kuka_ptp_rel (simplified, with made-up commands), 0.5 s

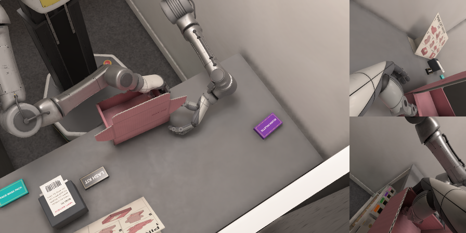R joints 46 33 -86 111 14 -45 28, 499 50 877, 27 0 -96, 26 96 7, 3, tips 17 42 133, 26 61 134, 7 62 134, -11 62 130. L joints 37 14 -18 61 88 -82 19, 608 20 910, -70 -68 -24, -70 58 41, 64, tips 12 -11 134, 25 -90 135, 7 -91 135, -12 -91 131. Torso joints 853. Base. Camera 958 -391 2170, -25 31 -92, 70 71 5

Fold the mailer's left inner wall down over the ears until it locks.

R: PTP_REL {A1 0.23, A2 -3.36, A3 -0.79, A4 -0.29, A5 -0.30, A6 -1.77, A7 -0.28}
R: GRIP(0.2)
R: SET_thumb({thumb_x -1.0, thumb_y 0.0, thumb_z 1.0})
L: PTP_REL {A1 -5.08, A2 3.26, A3 1.56, A4 7.62, A5 0.32, A6 -0.09, A7 2.72}
L: GRIP(64.0)
SET_base({forward 14.0, left -8.3, turn_left -2.82})
